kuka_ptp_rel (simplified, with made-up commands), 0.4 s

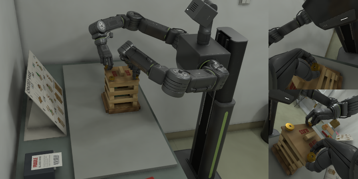R joints 107 36 -98 79 136 -78 -65, 526 -103 1056, 0 0 -100, -26 97 0, 32, tips 13 17 104, 20 62 105, 6 62 106, -8 34 56, -18 32 50. L joints 107 33 -92 101 137 -73 -60, 404 20 1056, 0 0 -100, 56 83 -1, 20, tips 13 -23 104, 20 -56 106, 5 -55 105, -8 -34 48, -18 -34 43. Torso joints 668. Base. Camera 770 1274 1788, -24 -82 -53, -97 25 5

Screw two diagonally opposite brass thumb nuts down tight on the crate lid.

R: GRIP(28.3)
R: SET_thumb({thumb_x -0.1, thumb_y 3.1, thumb_z 0.0})
R: SET_index({index_x 0.0, index_y -2.0, index_z 0.0})
R: SET_middle({middle_x 0.0, middle_y -3.9, middle_z -1.0})
L: PTP_REL {A1 -0.02, A2 -0.07, A3 0.02, A4 -0.03, A5 -0.02, A6 0.02, A7 0.04}
L: GRIP(5.2)
L: SET_thumb({thumb_x -0.8, thumb_y 3.5, thumb_z 1.7})
L: SET_index({index_x -0.3, index_y -1.3, index_z -0.1})
L: SET_ring({ring_x 0.0, ring_y -0.9, ring_z -0.9})
L: SET_little({little_x -0.5, little_y -1.7, little_z -0.5})
